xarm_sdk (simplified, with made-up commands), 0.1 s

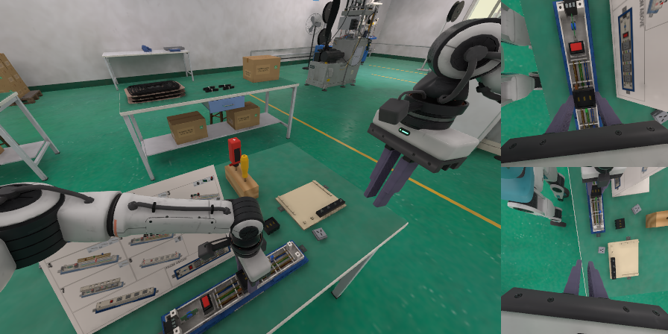R 350 -340 1108, 0 0 -100, 100 0 0, 16. L 364 -63 848, 0 0 -100, 96 27 0, 50. Base. Camera 154 -21 1391, 77 -19 -61, -24 -97 0
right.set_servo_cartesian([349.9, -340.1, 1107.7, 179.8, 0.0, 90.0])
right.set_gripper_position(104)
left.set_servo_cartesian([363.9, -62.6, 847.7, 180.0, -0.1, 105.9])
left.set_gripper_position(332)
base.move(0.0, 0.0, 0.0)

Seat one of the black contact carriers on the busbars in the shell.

left.set_servo_cartesian([363.9, -62.6, 845.7, 180.0, -0.1, 105.9])
left.set_gripper_position(266)
base.move(0.0, 0.1, 0.0)
